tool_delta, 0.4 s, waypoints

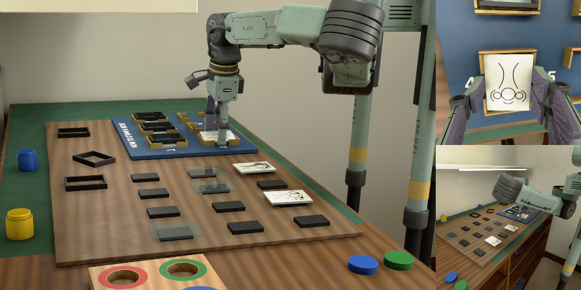R 9 363 1397, -5 98 18, -26 -19 95, 55. Base. Camera 1209, 1 27 96, 100 -2 0

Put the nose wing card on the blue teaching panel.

R500500501500500500515 B500500500
